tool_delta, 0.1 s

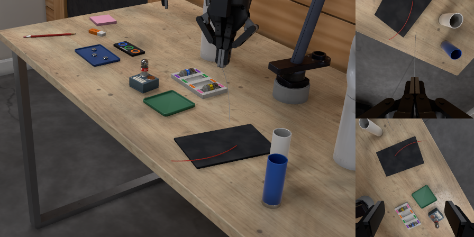R 37 397 1243, 10 99 -9, -99 9 -6, 85. L 108 441 1052, -5 99 -16, 89 -3 -45, 0. Camera 731, 2 49 87, 100 -4 0

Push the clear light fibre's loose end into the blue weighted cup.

R500500500 L497523490497490486501
